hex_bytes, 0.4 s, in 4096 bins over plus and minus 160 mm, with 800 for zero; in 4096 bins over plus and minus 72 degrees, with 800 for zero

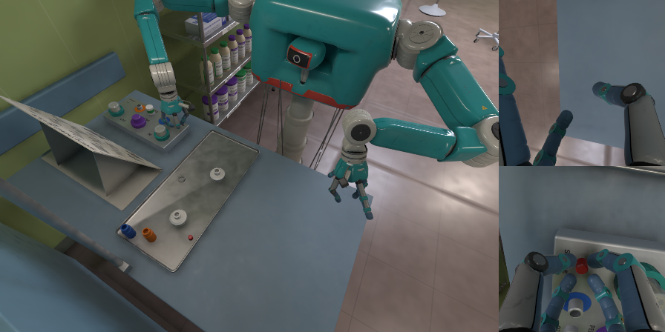R -264 668 694, 0 100 -1, -92 0 -39, 22, tips 0 -17 122, 17 0 122, 0 18 122, -18 0 123. L 297 585 328, 12 92 -37, -97 4 -23, 36, tips 0 25 124, 96 0 108, 0 -24 123, -96 0 108. Base. Camera 1578, 3 81 59, 100 -3 0

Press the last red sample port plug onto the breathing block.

81D8186D9800800800C5E8007ED80782380080A80080C8097ED800800800800800800800800B66800800800800800800800800800800800800800800800
